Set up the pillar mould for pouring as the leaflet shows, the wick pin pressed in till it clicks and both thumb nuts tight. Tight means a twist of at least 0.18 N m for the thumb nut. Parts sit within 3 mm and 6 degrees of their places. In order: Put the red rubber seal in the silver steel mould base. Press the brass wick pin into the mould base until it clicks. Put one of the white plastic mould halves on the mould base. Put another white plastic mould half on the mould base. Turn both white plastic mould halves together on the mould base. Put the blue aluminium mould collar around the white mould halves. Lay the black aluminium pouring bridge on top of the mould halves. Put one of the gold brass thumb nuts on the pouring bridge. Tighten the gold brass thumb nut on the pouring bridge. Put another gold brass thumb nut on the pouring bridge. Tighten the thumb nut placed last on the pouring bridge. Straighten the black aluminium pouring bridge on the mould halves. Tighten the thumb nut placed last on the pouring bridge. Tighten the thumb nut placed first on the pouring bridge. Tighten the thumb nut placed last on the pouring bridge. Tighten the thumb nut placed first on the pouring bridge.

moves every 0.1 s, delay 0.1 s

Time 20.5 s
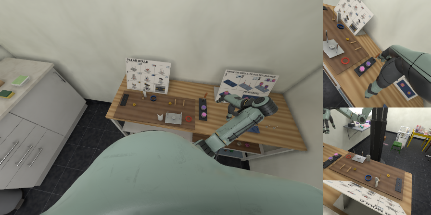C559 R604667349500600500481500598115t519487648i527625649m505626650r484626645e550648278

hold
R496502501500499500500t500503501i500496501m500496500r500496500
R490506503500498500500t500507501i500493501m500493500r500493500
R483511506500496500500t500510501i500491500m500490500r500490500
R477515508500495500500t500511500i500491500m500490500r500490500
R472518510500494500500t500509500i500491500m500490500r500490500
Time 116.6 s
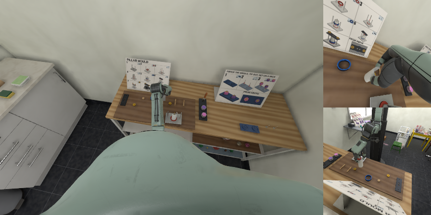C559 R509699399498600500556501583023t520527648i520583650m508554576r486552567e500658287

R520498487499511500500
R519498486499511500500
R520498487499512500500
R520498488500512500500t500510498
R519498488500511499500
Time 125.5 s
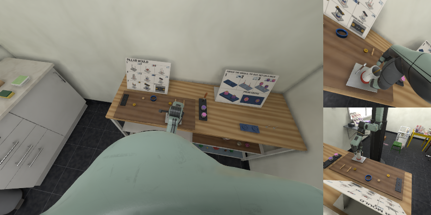C559 R530707364501600499529501596037t519518648i520594650m508553590r487548580e503666253

R500500500500483501500
R500500500500482500500
R500500499500482500500
R500500499500482500500
R500499500500482500500
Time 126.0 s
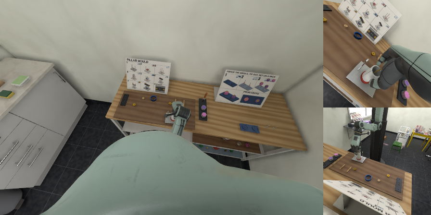C559 R530707364500600500495500600037t519518648i520594650m508553590r487548580e505666255

R500500500499483500500
R500500500499484501500
R500500500500486501500
R500501499500487500500
R500500499500489500500
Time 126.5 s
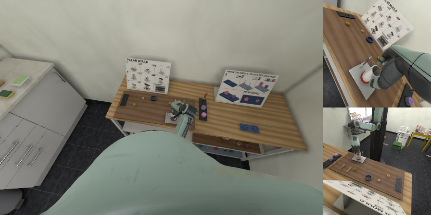C559 R529707364500600500464500593037t519518648i520594650m508553590r487548580e508665261

R500499500500492500500
hold
R500500501499499500500
hold
R500500500
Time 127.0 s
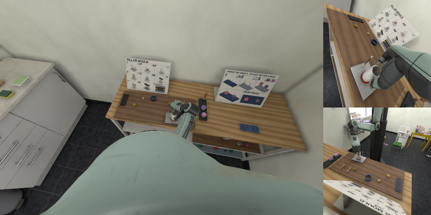C559 R529707364501600500453500588037t519518648i520594650m508553590r487548580e510664264

Rt500502500i499498500
Rt500505500i499495500
Ri500495500
Rt500504500i500495500
Rt500504500i500495500
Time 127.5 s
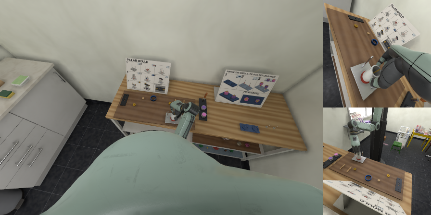C559 R529707364501600499453501588030t519522648i519590650m508553589r487548580e510664264

Ri500495500
Rt500503500i500495500
Rt500499500i500499500
Rt501503499i501496499m500500499r500500499
Rt501507499i501493499m500500496r500500497
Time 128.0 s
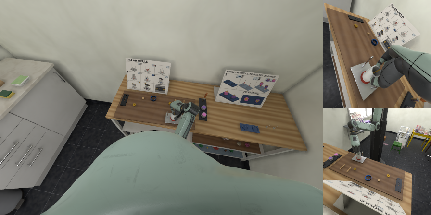C559 R529707364501600500453501588026t519524649i519586650m508553589r487548580e510664264

Rt501510499i501491498r500500496
Rm500500496r500500496
Rt500510499i501491499m500500496r500500497
Ri501491499m500500496r500500497
Rm500500496r500501497
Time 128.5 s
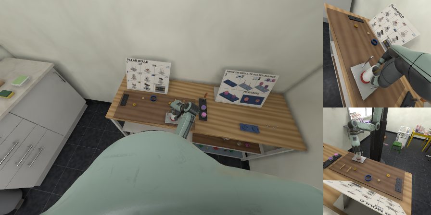C559 R529707364501600499453501588024t519526649i520585650m508553583r487548574e510664264

Ri501490498m500500496r500501497
Rm500500496r500501497
Rt501509498m500500497r500501497
Rm500501497r500501497
Rr500501498
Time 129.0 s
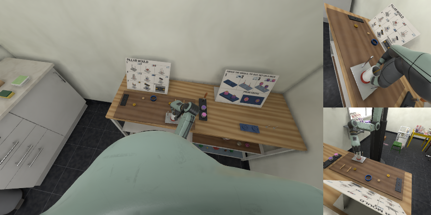C559 R529707364501600499453501588024t519526649i520584650m508553577r487550569e510664264

Rm500501499r500502499
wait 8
Rt502509499
hold
hold
Ri501491498
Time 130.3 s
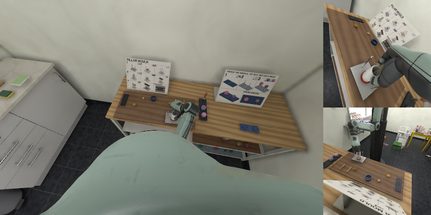C559 R529707364501600500453501588024t520526649i520584650m508554576r487552568e510664264

hold
hold
Rt501510498
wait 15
Rt500509498
hold
hold
Rt501509499
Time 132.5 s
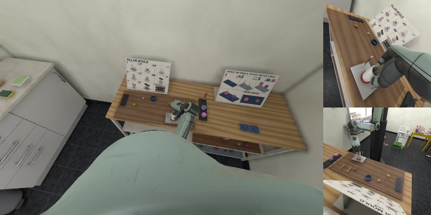C559 R529707364501600500453501588024t519526648i520584650m508554576r487552568e510664264

hold
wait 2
R500500500500501500500
R500500499500503500500
R500500499500506500500
R500500500500508500500
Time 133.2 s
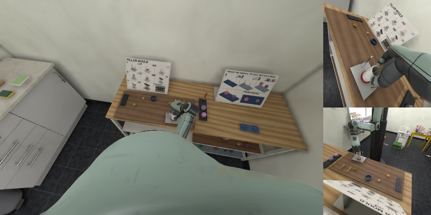C559 R529707364501600499456501590024t519526648i520584650m508554576r487552568e510664263

R500500500500510500500
R500500500500511500500
R500500500501512500500
R499500500501513500500
R499500500500513500500
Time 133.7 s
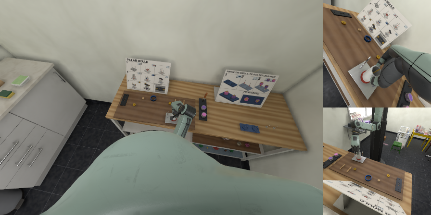C559 R530707364500600500475500597024t519525648i520584650m508554576r487552568e507665259

R500500500500513500500
R500500501500513500500
R500500500500512499500
R500499500500511499500
R500499500500510500500
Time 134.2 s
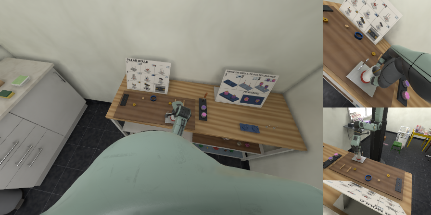C559 R530707364500600499499501600024t519525648i520584650m508554576r487552568e505666255

R500500500500509500500
R499500500500507500500
R500500500500505500500
R500501500500503500500
hold
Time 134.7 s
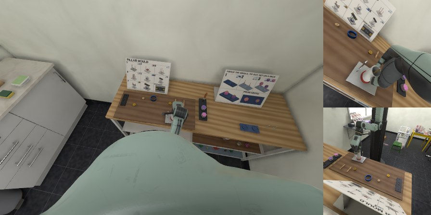C559 R530707364500600499513501599024t519525648i520584650m508554576r487552568e504666253

R500500499
hold
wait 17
Rt502510498
hold
hold
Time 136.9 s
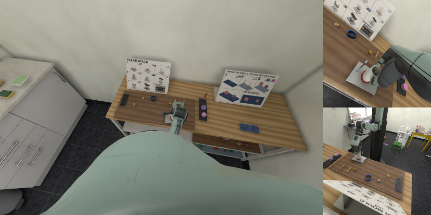C559 R530707364500600499514501599024t520526648i520584650m508554576r487552568e504666253

Rt501509499
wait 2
Rt501508499i501492499
Rt500503500i500497500
Rt500499500i500501500
R500501500
Rt500499500
Rt500499500i500501500
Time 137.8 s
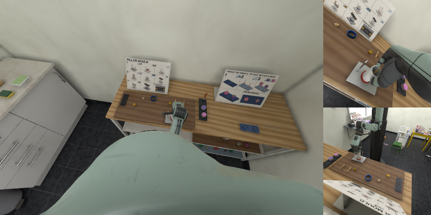C559 R530707364500600499514501599027t520524649i520586650m508554576r487552568e504666253

Rt500498500i500502500
Rt500494500i500507500m500499503r500499502
Rt500494500i500508500m500499507r500498506
Rm500500507r500499506
Rm500500507r500499507
Rm500500506r500499506
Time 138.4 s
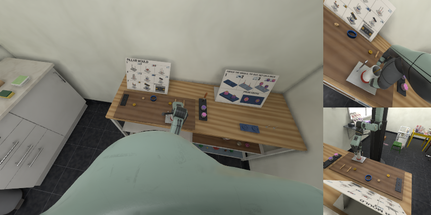C559 R530708364500600499514501599036t519518649i519594650m508553582r487550573e504666253

Rm500499505r500498505
Rm500500503
Rm500500502
hold
hold
R500495500
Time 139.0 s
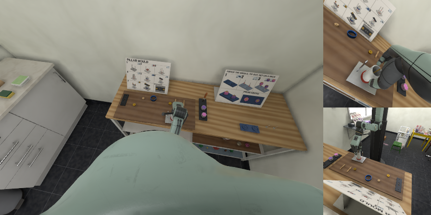C559 R530707364500600499514501599037t520517649i519595650m508553589r487548580e504666253

R500490500500499500500
R500484500500497500500
R500479501500496500500
R500478500500496500500
R500479500500497500500
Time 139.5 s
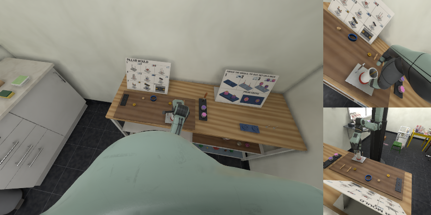C559 R530700364500600500509500600037t520517649i519595650m508553589r487548580e504666255

R500483501500497500500
R500489501
R500495500
hold
hold
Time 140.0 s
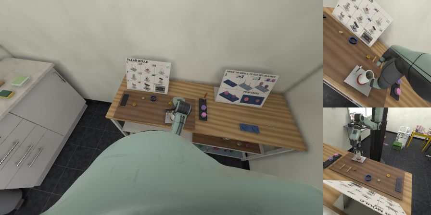C559 R530693364500600500506500600037t520517649i519595650m508553589r487548580e505665258

hold
Rt500497501i501505501m499500505r500500501
Rt500488502i503512502m499503524r500498515
Rt500478500i505522500m498527548r498512545
Rt500479499i506521499m497564551r497546562
R500499500t500482497m499560532r497574546
Ri503508498m500539509r499563518
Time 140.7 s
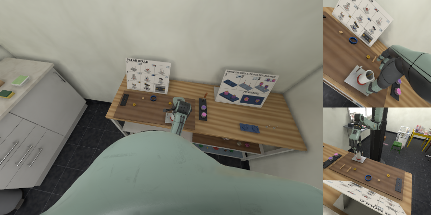C559 R530693364500600500506500600095t519494649i525620651m505596647r484575640e505665258

Rm500518500
Rm500510500r500512498
hold
hold
R496501505500498500500t500506501i500501500m500498500r500499500
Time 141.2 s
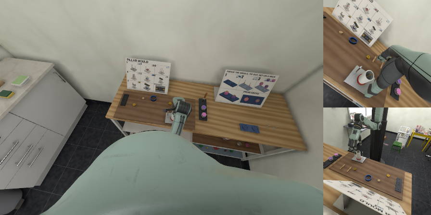C559 R530693364500600500506500600115t519487647i527621650m505626650r483626646e505665258

R492501511500497500500t500510502i500497500m500494500r500495500
R487501516500496500500t500512501i500494500m500491500r500491500
R484501519500496500500t500511500i500491499m500490500r500490500
R482501522500495500500t500510499i500491499m500489500r500490500
R481501524500494500500t500509500i500491500m500489500r500490500
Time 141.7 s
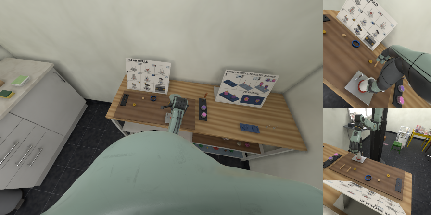C559 R523694372500600499499501600092t520502649i527612650m505615650r483616646e506665263

R480502524500494500500t500505500i500495500m500489500r500489500
R479503524501494500500t500504500i500495500m500495500r500495500
R479506524501494501500i500496500m500496500r500496500
R480509523501495501500t500503500i500499500m500499500r500497500
R480511523501495500500t500508500i500497500m500497500
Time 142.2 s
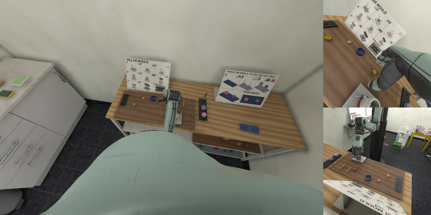C559 R512696385500600499488501599074t520510649i527603650m505603650r484604646e506662274

R480512522501495500500t500501500i500499500m500499500r500499500
R481512522501495500500t500498500
R481512522500495500500
R481512522500495501500
R480512522501495501500
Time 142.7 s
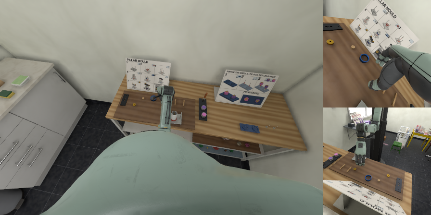C559 R501703398501600499478502598071t520511649i527602650m505601650r484602646e505659284

R480511521501495500500
R479511521501495500500
R480512523501495500500
R480513523501495500500
R483514522501496501500
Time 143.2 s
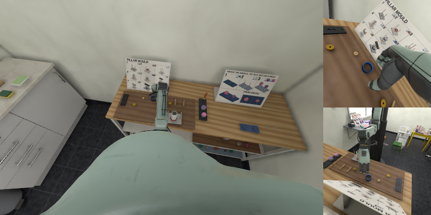C559 R490710410501600499469502595072t520511649i527602650m505601650r484602646e503654296

R486517519501496501500
R491521513
R496524507
R498522503
R499516502
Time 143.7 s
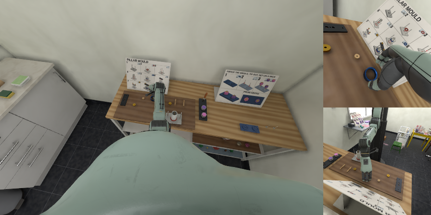C559 R484721418500600499464501593072t520511649i527602650m505601650r484602646e501647307

R500508501
hold
R500500499
hold
R500500500
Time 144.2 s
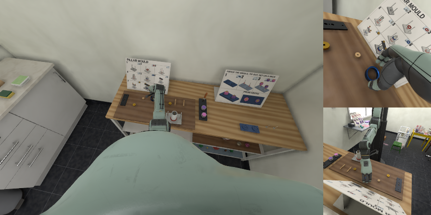C559 R483724418500600499464501593072t520511649i527602650m505601650r484602646e501646308

hold
R500501500
R500503499
R500505499
R499507499
R499508500
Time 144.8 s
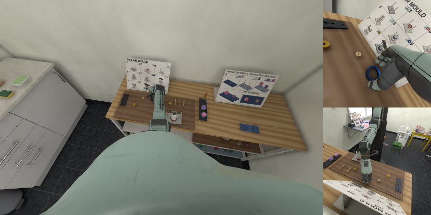C559 R483725418500600500464500593072t520511649i527602650m505601650r484602646e501646308

R500508500
R500506500
R500504499
R500502499
hold
